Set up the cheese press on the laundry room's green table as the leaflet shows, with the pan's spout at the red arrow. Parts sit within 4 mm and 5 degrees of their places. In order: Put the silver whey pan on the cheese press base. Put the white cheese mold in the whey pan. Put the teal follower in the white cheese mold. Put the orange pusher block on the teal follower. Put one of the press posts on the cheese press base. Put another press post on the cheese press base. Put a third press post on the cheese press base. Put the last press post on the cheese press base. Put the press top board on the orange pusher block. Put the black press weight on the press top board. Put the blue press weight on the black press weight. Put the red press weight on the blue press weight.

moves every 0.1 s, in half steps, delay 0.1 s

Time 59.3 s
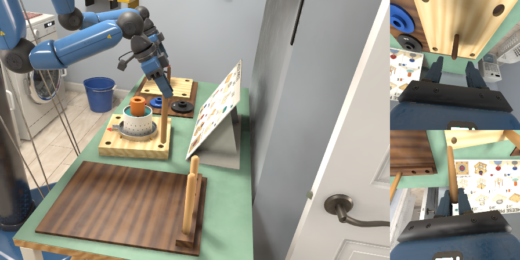C531 R488605477550587504492500600019e385578463 L473627625550586495509500600055e379577581

R493520512
R499506503
hold
hold
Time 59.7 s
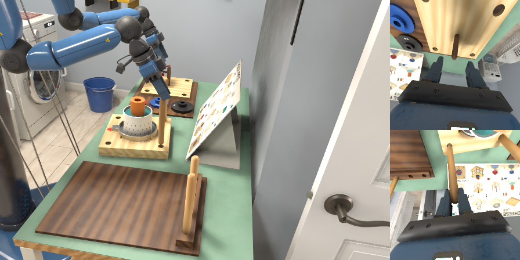C531 R487608480550587504492500600019e382579463 L473627625550586495510500600055e379577581

R498512501
R498526501
R499532498
R499530498
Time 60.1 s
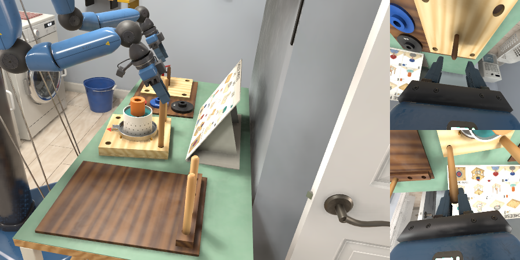C531 R487612480550587504492500600019e381579463 L473627625550586495509500600055e379577581

R500528500
R500524500
R497514499
hold
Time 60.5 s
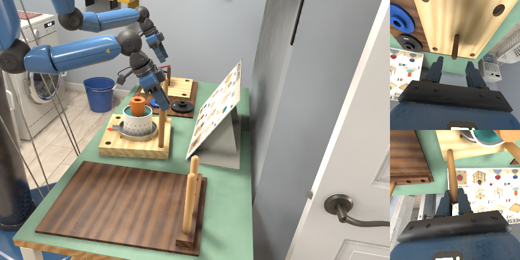C531 R487618480550587504492500600019e380579463 L473627625550586495509500600055e379577581

hold
R500502500
R500502500500500500515
hold
hold
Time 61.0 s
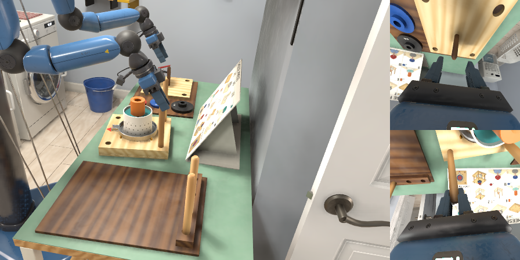C531 R487618480550586504492500600019e379579463 L473627625550586495509500600055e379577581

hold
hold
hold
R500498500
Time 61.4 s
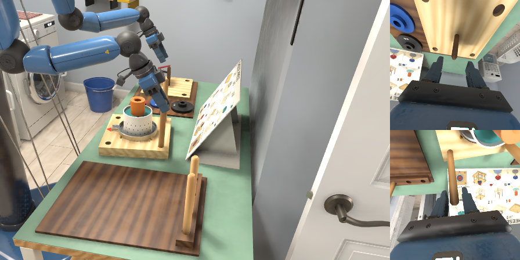C531 R487618480550586504492500600034e379579463 L473627625550586495509500600055e379577581

hold
R502498499
hold
R500498500
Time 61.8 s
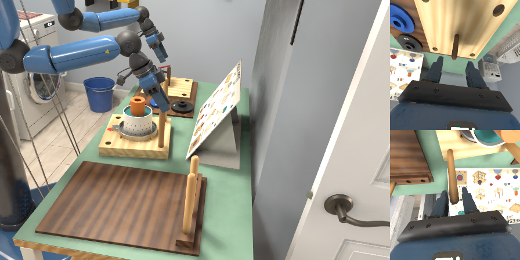C531 R487618480550586504492500600034e380579463 L473627625550586495509500600055e379577581

hold
hold
hold
hold
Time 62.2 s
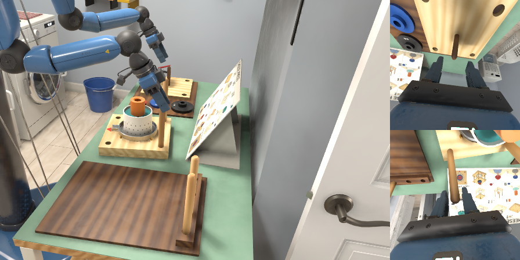C531 R487618480550586504492500600034e380579463 L473627625550586495509500600055e379577581

hold
hold
hold
hold
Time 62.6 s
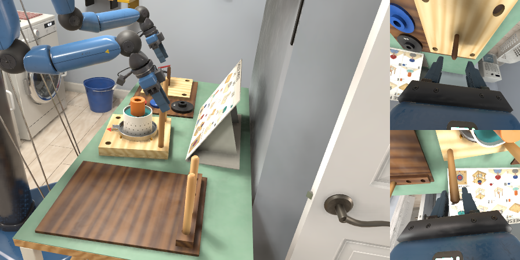C531 R487618480550586504492500600034e380579463 L473627625550586495509500600055e379577581

R500474500
R501444497
R502424489
R506420472500500500521
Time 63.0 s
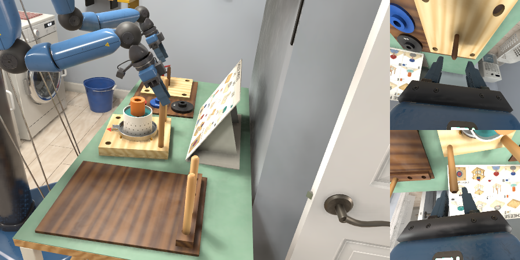C531 R487610479550586504492500600034e381579463 L473627625550586495509500600055e379577581

R514442441
R522474409
R525494395
R524500394
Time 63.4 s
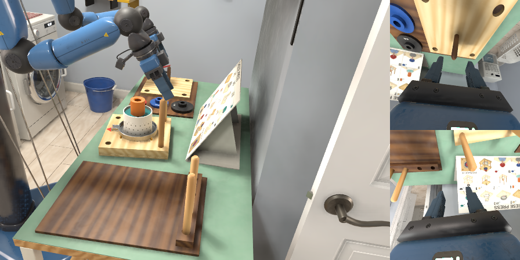C531 R491600464550586504492500600055e386578462 L473627625550586495510501600055e379577581

R522502395
R523502397
R523500397
R522500395
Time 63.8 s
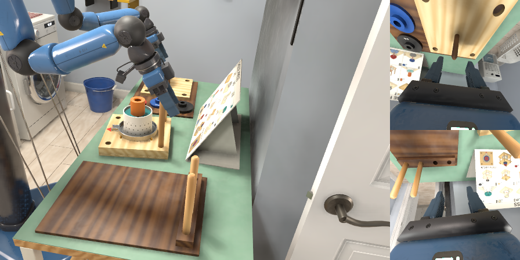C531 R496600441550586505492499600055e392577457 L473627625550586495510500600055e379577581

R524502394
R525504395
R525506400
R525508407
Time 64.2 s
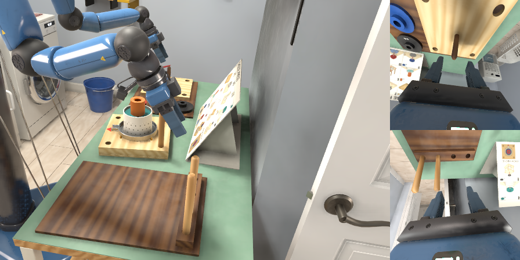C531 R501601417550586505492499600055e401573448 L473627625550586495510500600055e379577581

R524516434
R521524467
R511516488
hold
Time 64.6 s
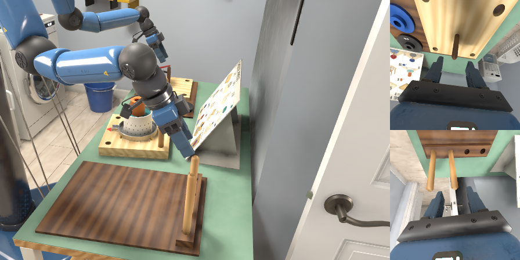C531 R506605405550586505492500600055e408569441 L473627625550586495509500600055e379577581

hold
R499500503
R501504502500500500481
R510518501
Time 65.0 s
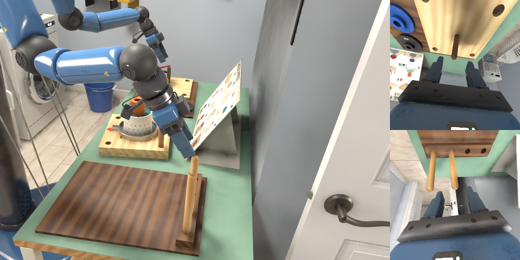C531 R506605405550586504492500600055e408569441 L473627625550586495509500600055e379577581

R520534501
R525544502
R528546503
R524538504498500501500
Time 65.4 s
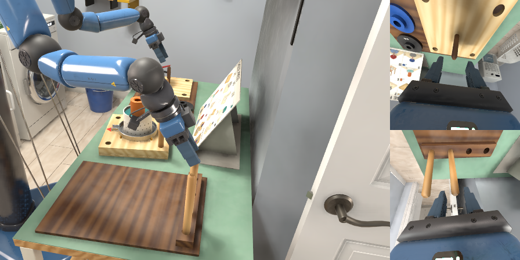C531 R511613405550586504492500600036e410568441 L473627625550586495509500600055e379577581

R516528502
R507514500
hold
hold
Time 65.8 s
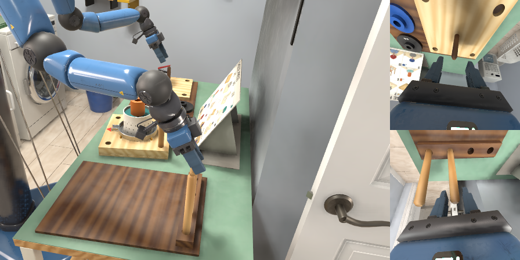C531 R514619406550587504492500600036e414566440 L473627625550586495509500600055e379577581

hold
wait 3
R497500499
hold
hold
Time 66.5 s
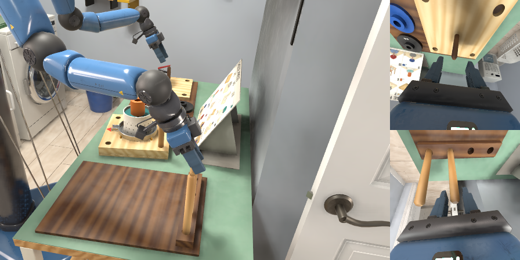C531 R514618406550587504492500600036e413566440 L473627625550586495509500600055e379577581

hold
R500500500500500500464
hold
hold
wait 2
